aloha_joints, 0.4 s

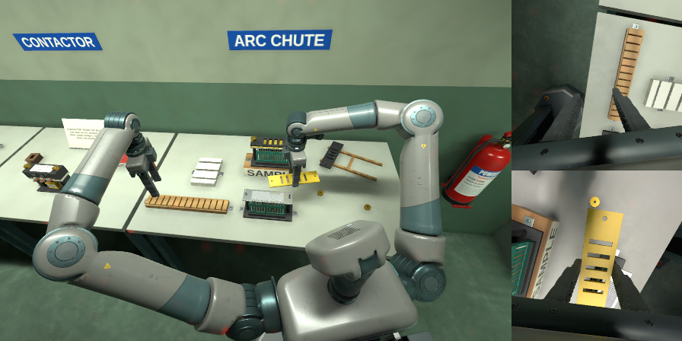R joints 134 16 -112 100 -50 78 -15, 519 -21 168, 0 -1 -100, -100 8 0, 58. L joints -17 128 34 89 126 -101 -70, 498 483 278, 0 0 -100, 100 0 0, 60. Torso joints 565. Base. Camera -109 203 923, 68 -8 -73, -18 -98 -6
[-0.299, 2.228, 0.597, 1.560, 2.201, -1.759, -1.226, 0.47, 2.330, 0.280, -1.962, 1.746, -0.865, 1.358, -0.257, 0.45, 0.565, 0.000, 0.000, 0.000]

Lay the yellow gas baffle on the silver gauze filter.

[-0.299, 2.229, 0.598, 1.562, 2.202, -1.759, -1.224, 0.47, 2.374, 0.072, -1.939, 1.611, -0.755, 1.337, 0.003, 0.39, 0.565, 0.000, 0.000, 0.000]
